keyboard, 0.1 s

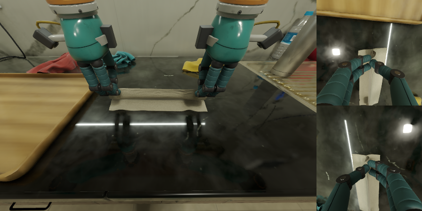R 113 149 224, 1 99 15, 0 15 -99, 0, tips 0 -8 147, 12 4 147, -12 5 147. L -116 149 226, 1 99 15, 1 -15 99, 0, tips 0 9 145, 12 -3 146, -12 -2 147. Base. Head 0 42. Camera 1051, 0 67 74, 100 0 0

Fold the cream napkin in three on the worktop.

R> f5 s4 i1 L> f6 s4 i1
